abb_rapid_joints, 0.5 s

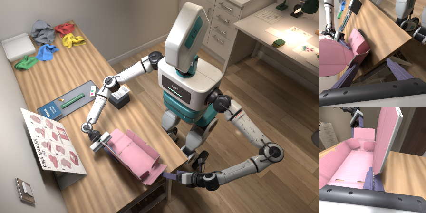R joints 73 27 -91 48 -29 67 -93, 577 -52 28, -7 88 -47, 100 3 -9, 3. L joints 43 80 -56 109 -57 51 -120, 430 234 58, 21 -73 -66, -70 36 -62, 106. Torso joints 300. Base. Camera 701 454 1157, -41 -43 -81, -70 72 -3
T_ROB_R: MoveAbsJ [72.6,27.3,-91.2,47.9,-29.0,67.4,-92.6], vmax, fine, tool0;
T_ROB_R: g_MoveTo 2.7;
T_ROB_L: MoveAbsJ [43.4,79.8,-56.5,109.4,-57.5,51.3,-120.0], vmax, fine, tool0;
T_ROB_L: g_MoveTo 105.7;
Set_torso [300.0];
Set_base [0.0,0.0,0.0];

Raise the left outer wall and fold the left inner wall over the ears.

T_ROB_R: MoveAbsJ [72.5,29.5,-90.9,52.1,-30.0,63.9,-93.6], vmax, fine, tool0;
T_ROB_R: g_MoveTo 0.0;
T_ROB_L: MoveAbsJ [48.6,69.9,-62.8,126.3,-95.6,37.3,-105.8], vmax, fine, tool0;
